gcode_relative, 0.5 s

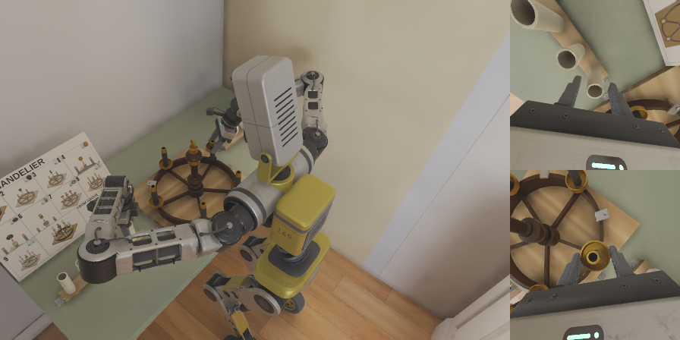R 419 -153 128, 31 37 -88, 77 -64 0, 52. L 395 291 89, 0 0 -100, 64 -77 0, 50. Base. Camera -284 627 1147, 36 -57 -74, -79 -61 8

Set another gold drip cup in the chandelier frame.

T1 G91 G1 X-0.3 Y-0.3 Z-48.5 A0.0 B0.0 C0.0 S41.8
